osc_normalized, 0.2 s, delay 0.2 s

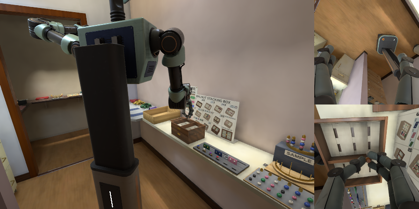R 537 -256 158, 8 -8 -99, 74 -66 12, 3, tips 0 -10 145, 12 11 147, -12 10 146. L 386 489 612, 0 0 -100, 0 -100 0, 126, tips 0 75 145, 12 -74 147, -12 -74 147. Base. Camera -590 -383 569, 91 31 -26, 31 -95 -5

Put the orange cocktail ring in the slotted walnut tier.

[0.044, 0.032, -0.118, 0.000, 0.000, 0.000, 1.00, 0.000, 0.000, 0.000, 0.000, 0.000, 0.000, 0.000, 0.000, 0.000, 0.000, 0.000, 0.000, 0.000, 0.000, 0.000, -1.00, 0.000, 0.000, 0.000, 0.000, 0.000, 0.000, 0.000, 0.000, 0.000, 0.000, 0.000, 0.000]
